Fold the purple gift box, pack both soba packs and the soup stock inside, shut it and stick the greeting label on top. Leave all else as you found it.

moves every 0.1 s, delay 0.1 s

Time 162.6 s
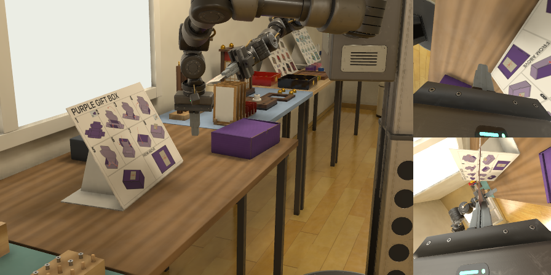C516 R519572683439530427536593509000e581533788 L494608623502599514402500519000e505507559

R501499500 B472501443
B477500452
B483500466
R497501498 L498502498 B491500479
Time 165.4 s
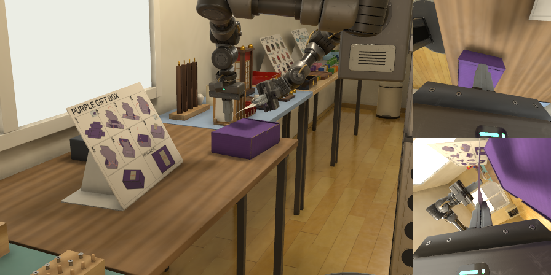C516 R545601697451510413533594492000e622552784 L519607661507599512414499552000e508507599

hold
R501500501
hold
hold
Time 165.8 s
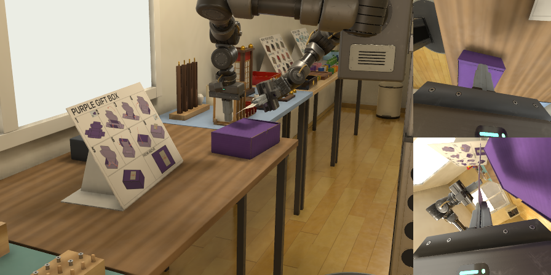C516 R545601697451510413533594492000e622552784 L519607661507599512414499552000e508507599

hold
R502512499e496505497
R503523498501500500500e494510495 L502500503
R505526497506499499500 L510500520501500499500
R504519497512497499500 L519500539502500499500
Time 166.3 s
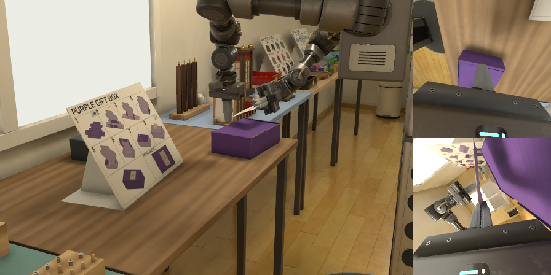C516 R546605697451510413533594492000e621553783 L519607661507599512414499552000e509508600

R505513497517496499500 L525501552502500499500
R506513497519496500500 L527501555502500500500e519506548
R508515495520496501500 L527501556503501500500e522505548
R508516494520497502500 L526502554504501500500e523507544
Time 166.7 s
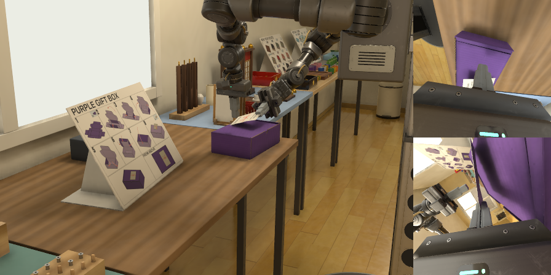C516 R548611696455526415533594511000e618549784 L527608678508599514414499552000e513510614

R508516495518498502500 L523507548503500499500e521511538
R506513497515499503500 L519511540503500499500
R503507499510499502500 L512518525
L506525511
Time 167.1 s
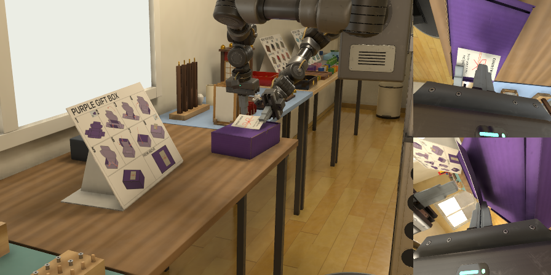C516 R550617694456544422529589534000e615546784 L535610697509598518415498552000e521514630

L501526502
L500522500
L499517500
L499513499
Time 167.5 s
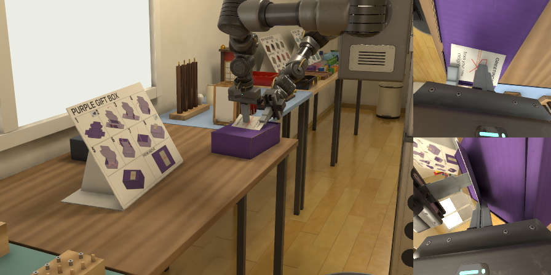C516 R551618694456547424528588538000e615545784 L537619700509598519415498552000e524521633

R499499500 L499510499
R498498500500500500510
R497496500500500500506
R498496500500500500507 L499507499
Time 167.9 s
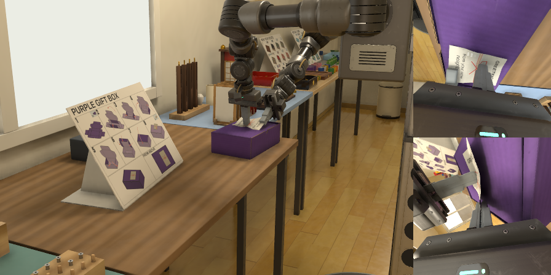C516 R551618694456547424529588538005e615546784 L537621700510598520415498552000e524523633

hold
R501498501500500501504
R506499503
R514500506
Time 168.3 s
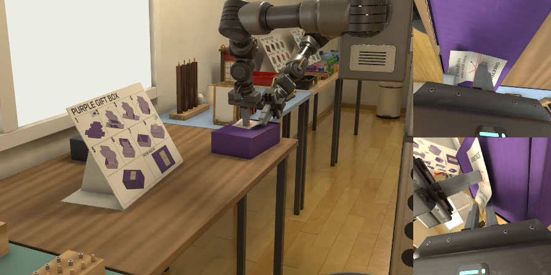C516 R550617694456547424529588538015e615545784 L537621700509598519415498552000e524524633

R522499508
R527496509
R530489510
R530482510
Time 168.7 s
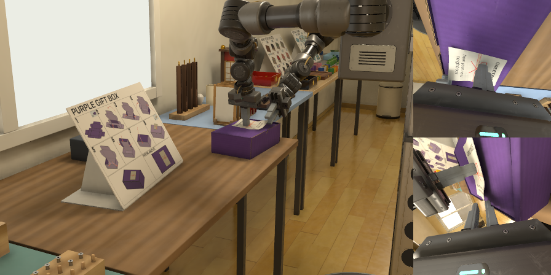C516 R557616697455547424528588538015e622544787 L537621700509598519415497552000e524523633

R520485507
hold
R500499501
hold
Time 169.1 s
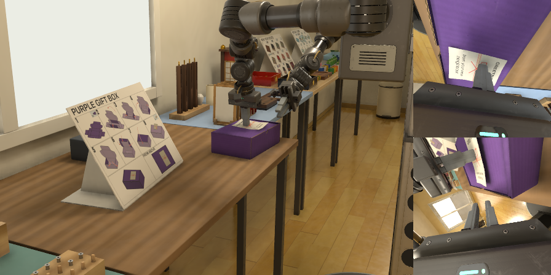C516 R566611700455547424528588538015e631540790 L537621700509598519415497552000e524524633

hold
hold
R502498506502506498495e505494502 L499505499495500503500
R504497512505512497492e515492504 L499505499490500506500
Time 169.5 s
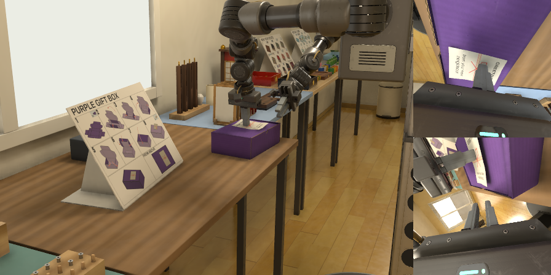C516 R566611700455547424528588538015e631539790 L537621700509598519415497552000e524523633

R506495517507516497500 L499505499487500509500
R505496518508517497495 L499505500487500509500e529505529
R499499519507516497500 L499504499491500506500
R492504520506513497500
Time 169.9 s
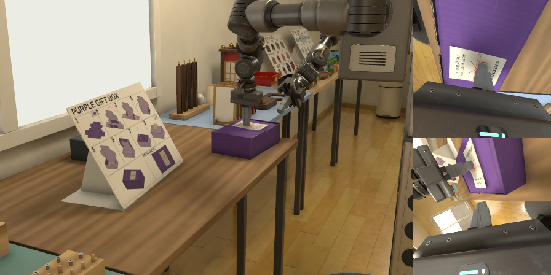C516 R568609705445554437538584539000e637537791 L537622700500600505415497553000e532522643

R482512520504508499500
R476520519
R480522513500501500500
R489520507
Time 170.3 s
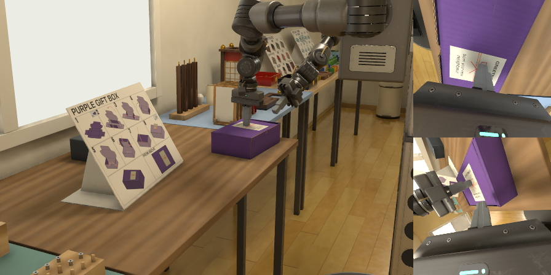C516 R562613712438559447544581538000e637538791 L537622700498600501415497553000e535523645

R497517502
R500515500 L500503499500500500518
R500510500
L501503498500500500535
